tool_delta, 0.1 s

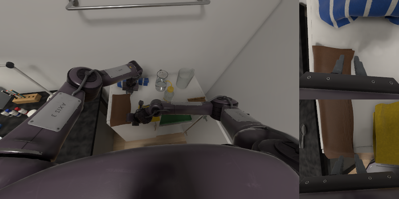R -131 647 249, -51 83 22, 86 50 12, 29. L -164 647 477, -27 96 12, 96 25 13, 26. Base. Camera 1039, 0 84 54, 100 0 0

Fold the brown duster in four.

R500500498500500499500 L500499497500501499500 B500500500
